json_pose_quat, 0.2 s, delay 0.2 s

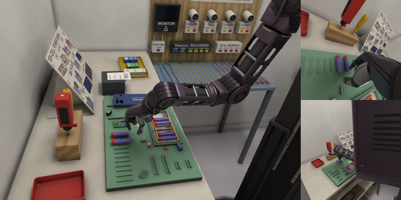R 424 -384 79, 1 1 -100, 35 -94 0, 15, tips 13 20 105, 13 58 105, 5 36 62, -8 34 55, -18 33 49. Base. Camera 778 101 603, -55 -63 -55, -78 62 7
{"arm": {"position": [0.424, -0.384, 0.079], "rotation": [0.002, -0.984, -0.176, -0.006], "gripper": 0.015, "thumb": [0.013, 0.020, 0.105], "index": [0.013, 0.058, 0.105], "middle": [0.005, 0.036, 0.062], "ring": [-0.008, 0.034, 0.055], "little": [-0.018, 0.033, 0.049]}, "base": [0.000, 0.000, 0.000]}

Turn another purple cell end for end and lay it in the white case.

{"arm": {"position": [0.459, -0.404, 0.064], "rotation": [-0.001, -0.986, 0.164, 0.001], "gripper": 0.014, "little": [-0.018, 0.033, 0.050]}}
